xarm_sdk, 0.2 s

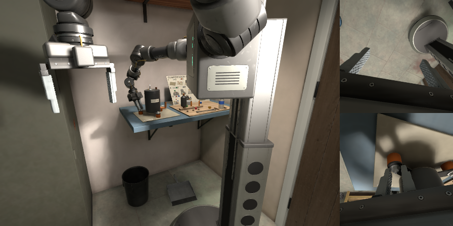R 454 -522 53, -38 25 -89, -56 -83 0, 22. L 401 299 283, 0 0 -100, -73 -69 0, 110. Base. Camera 206 650 356, 2 -96 -28, -100 -1 -3
right.set_servo_cartesian([454.4, -522.3, 53.5, -179.9, 27.0, -33.9])
right.set_gripper_position(166)
left.set_servo_cartesian([401.2, 298.9, 283.3, 179.9, -0.2, -46.7])
left.set_gripper_position(850)
base.move(0.0, 0.0, 0.0)

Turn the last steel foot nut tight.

right.set_servo_cartesian([454.2, -520.4, 53.3, -179.9, 27.0, -6.9])
left.set_servo_cartesian([401.2, 299.6, 283.0, 179.9, -0.2, -46.7])
